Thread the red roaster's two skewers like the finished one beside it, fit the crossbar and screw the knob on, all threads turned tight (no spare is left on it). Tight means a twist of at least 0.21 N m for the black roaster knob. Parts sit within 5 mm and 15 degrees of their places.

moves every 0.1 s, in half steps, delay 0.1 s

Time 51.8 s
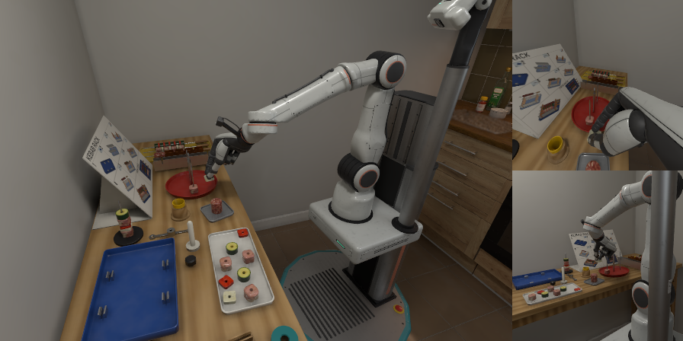C529 R456617471450585483469500595000t521552677i523579679m509564589r486561580l469559573e598535476

R459460588501498501500
R463464580500498503500
R472474559
R483482536501500501500
R492492514
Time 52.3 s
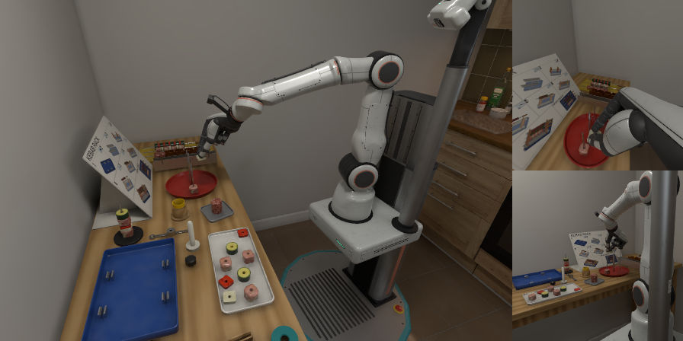C529 R448609489451585481466501594000t521552677i523579679m509564589r486561580l469559573e596535475

R499498504t502512497i502489496
Rt501508497i501492497
Rt501508498i501493498m500499502r500499502l501500501
Rt501508498m500499504r500499503l501499502
Rm500499504r500499503l501499503
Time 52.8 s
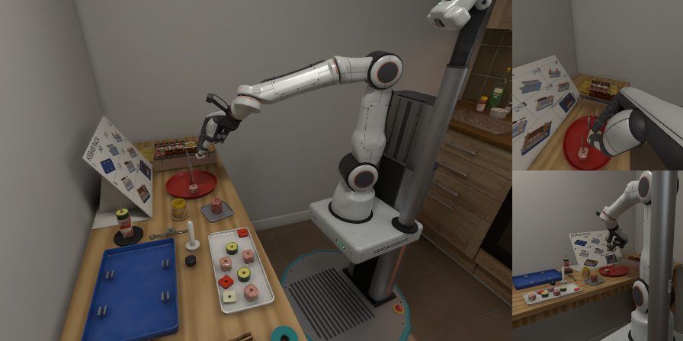C529 R448609490450585482466500594000t521552677i523579679m509564591r486560581l469559573e595535475

hold
R501498499
hold
hold
R500500500
hold
hold
Rm500500501r500500501l501499501
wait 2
R494500497
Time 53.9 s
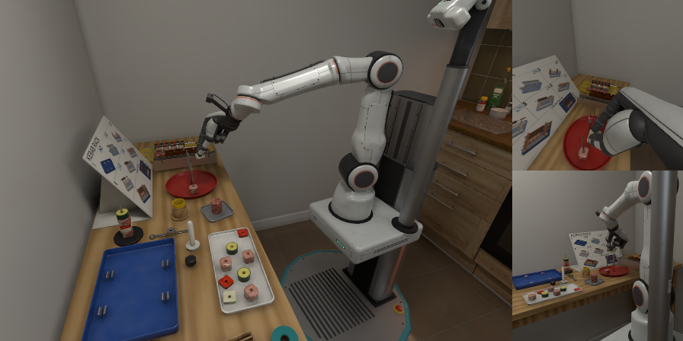C529 R447609490450585482467500594000t521552677i523579679m509563594r486559584l470557576e595535475

R486502495
R471506490
R463508487
R469512490
R479514494
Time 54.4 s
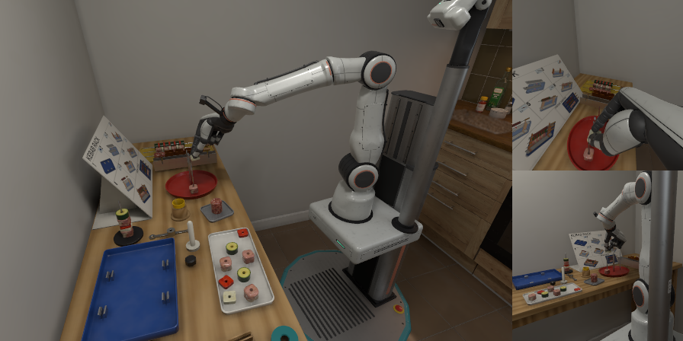C529 R442610487451585482467500594000t521552677i523579679m509563595r486559584l470557577e589535475

R489518498
R497524500
R503540500
R503554500
R501568501
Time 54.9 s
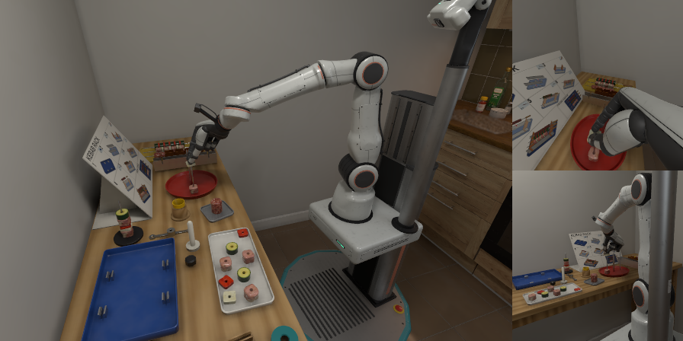C529 R438617487450585482466500594000t521552677i523579679m509563595r486559584l470557577e584536474

R501574501
R501574501t501508497i501492497l500501500
R501566501t501507498i501493498m500500499r500500499l500501499
R501546501t501509497i501492497
R503528500t501508498i501493498
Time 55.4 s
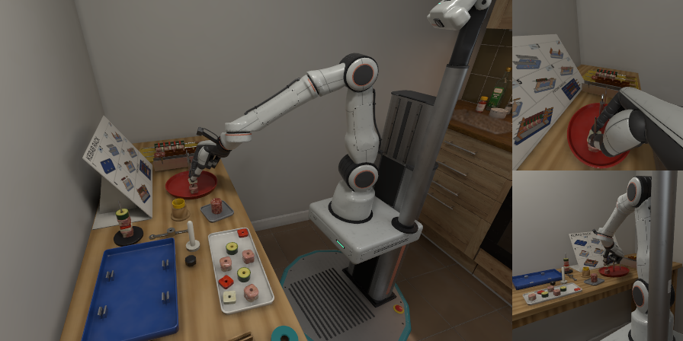C529 R438638487451585482466500594000t521552677i523579679m509563594r486559584l469558576e575537474

R503508500t501509498
Rt501508498
Rm500500501l501500501
hold
Rr500500501
Rt501507498i501493498
Rt501503498i501498498m500500503r500499503l501499502
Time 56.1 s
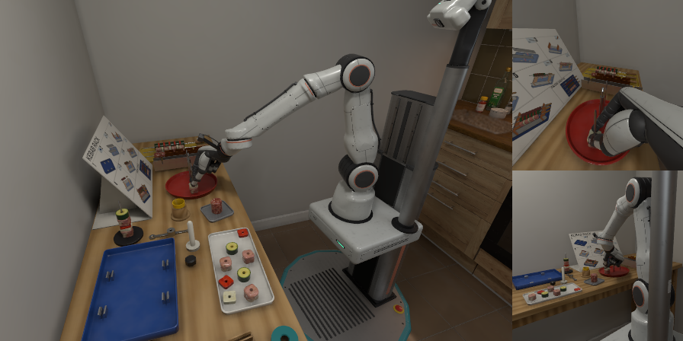C529 R438640487450585482466500594000t521552677i523579679m509563595r486559584l470558576e575537474

Rt501499499i500503499r500497505l501498504
Rt500497499i499505499m500497507r500499504l500499503
Rt500496500i499505500m500498506r500500503l500499502
Rt500497500m500499505r500500503l500500502
Rm500501503l500500502
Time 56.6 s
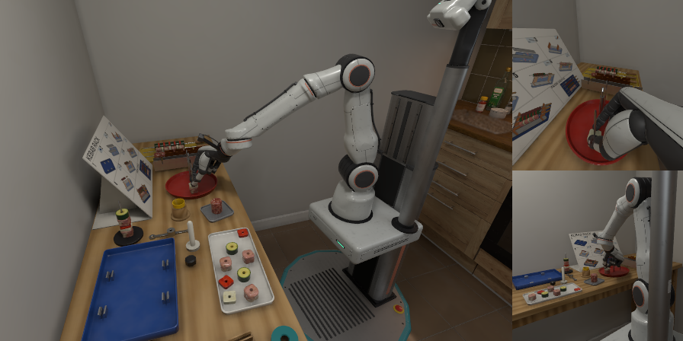C529 R438640487450585482466500594003t521548676i522584678m509561603r486558590l470556581e575537474

Rr499500503l500500503
Rr499500503
Rm499500501r500500502l501500502
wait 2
R507490501
R517474505
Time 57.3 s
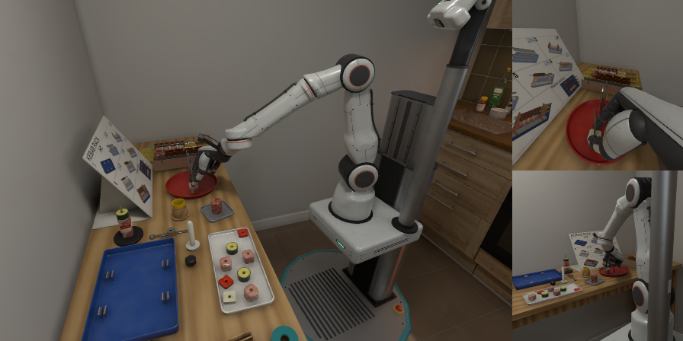C529 R438640487450585482466500594004t521548676i522585678m508562605r486557594l470556584e575537474

R531458507t500495501i499505500
R548450504t500489501i499510500
R556456487500498500500t500489500i499511500
R554474454501496499500
R548494425501494496500
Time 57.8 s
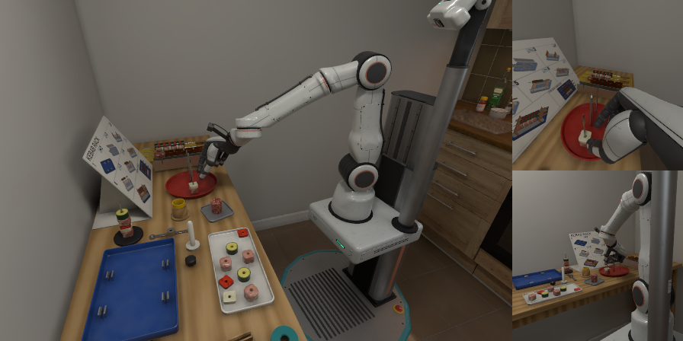C529 R448630487450585482466500594017t521539677i522593678m508562606r486557594l470556584e589535475

R548504411501492496500
R546506406500492497500
R548506405500492497500i500501500
R548506405500492497500
R546506404498492496500
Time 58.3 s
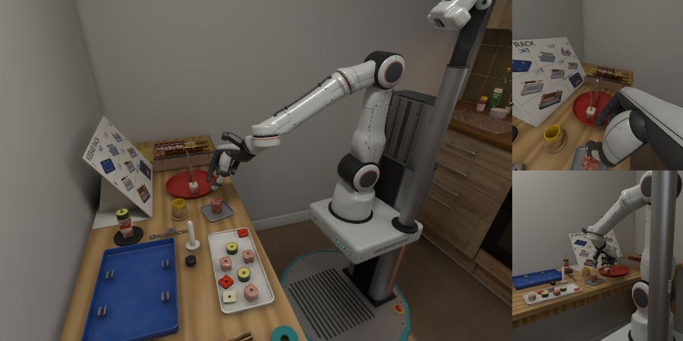C529 R461630463452586481461499592021t521536676i522596678m508562606r486557594l470556584e598535476

R546508406500492494500
R546508406500492494500
R548506405498490496500
R546506404498490496500
R546506404498492496500
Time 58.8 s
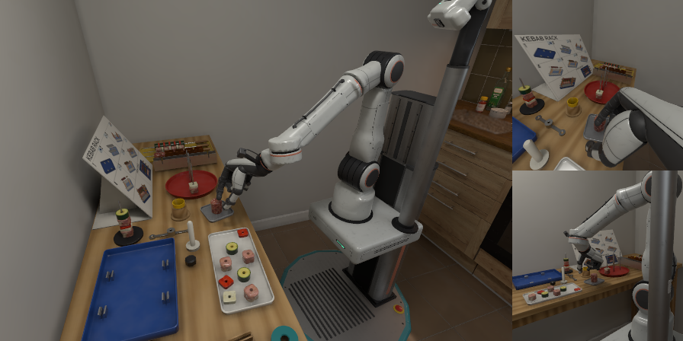C529 R474632438455587479456499590022t521536676i522597678m508562606r486557594l470556584e597535477

R546506404500492497500
R546506406500490497500
R548506405500490494500
R545504405498492496500
R546506406498492496500
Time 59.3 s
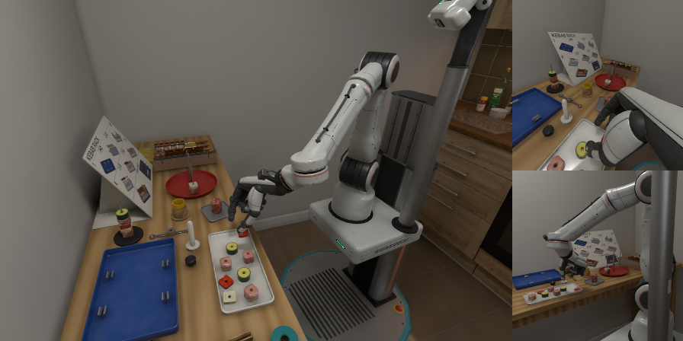C529 R487633412458588478450498587022t521536676i522597678m508562606r486557594l470556584e592535472

R546506406498492496500
R548506405498492496500
R546506406500490497500m499500500
R544504409500490497500
R537504422
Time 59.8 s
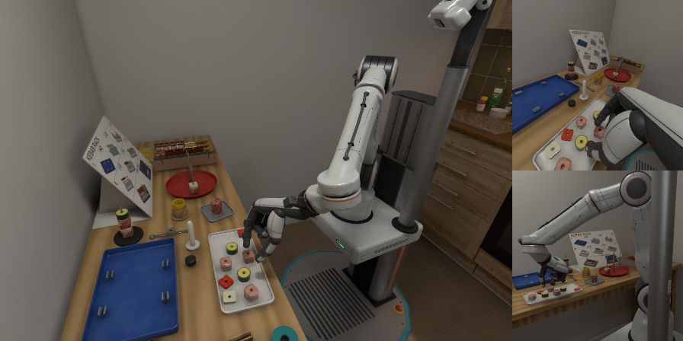C529 R501635383462589476444499583022t521536676i522597678m508562606r486557594l470556584e586537457

R526504445498496496500i501500500
R516502468
R507498487499496499500
Rm499500500
R501500501
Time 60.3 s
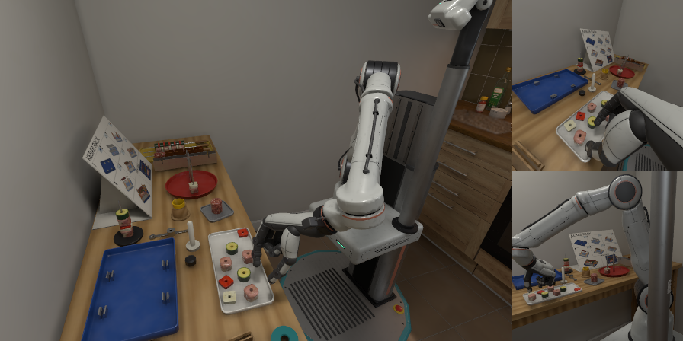C529 R506636372464590475442499582022t521536676i523596678m508562606r486557594l470556584e586538452

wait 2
Rm499500500
hold
Ri500501500
hold
Ri501500500m499500500
Ri501500500
Ri501500500
Rm499500500
R499498504
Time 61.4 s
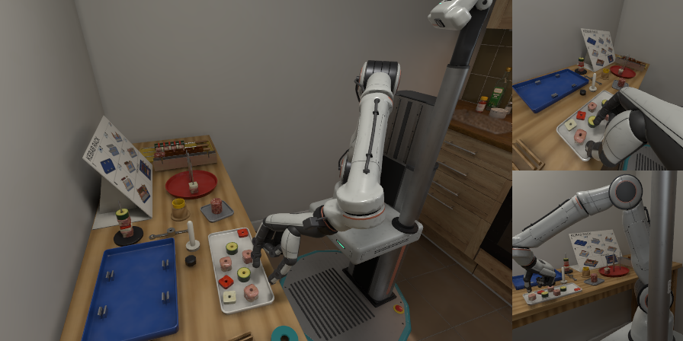C529 R507636372464590475442500581022t521536676i526596678m506562606r486557594l470556584e586538452

hold
R499496504i500501500
Rm499500500
R500498503i501500500
hold
R497504500m499500500
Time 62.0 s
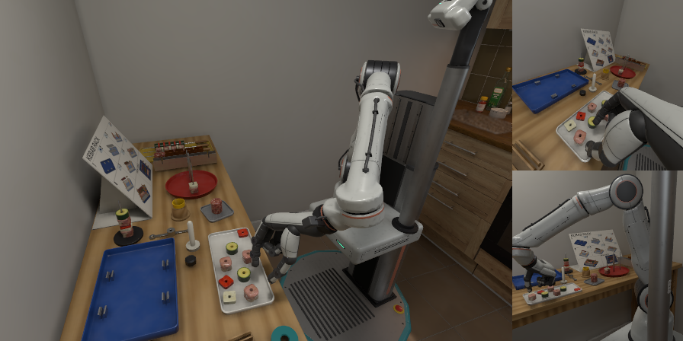C529 R506636373464590475442500581022t521536676i527597678m505562606r486557594l470556584e586538453

R490510496
R478524491500498500500
R468536484
R468540481497498500500m499500500
R473538485i500500499
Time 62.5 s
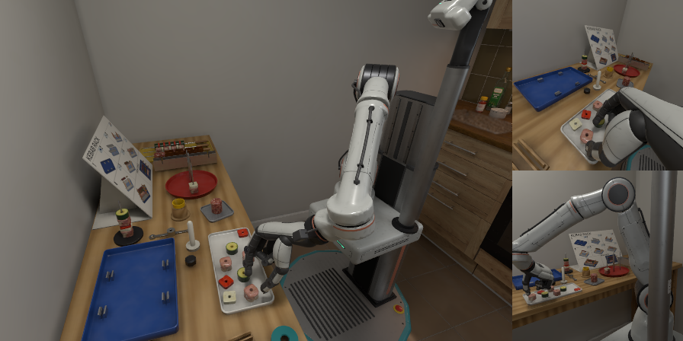C529 R501642369465590475441500581022t521536676i528597679m504562606r486557594l470556584e583540448

R484530493499498501500
R494520500i500501500m499500500
R500508503
Ri500500501m499500500
Rm499500500
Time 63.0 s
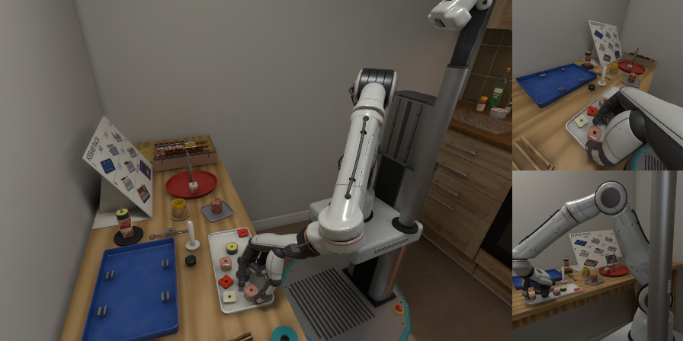C529 R498648368465590473440500580021t522537676i529598679m503562605r486557594l470556584e580542443

Rt500500501i499502500
Rt500504500i499498499
hold
Rt500505500i500499500
Rm499500500
Rt500504500
Rt500504500m499500500
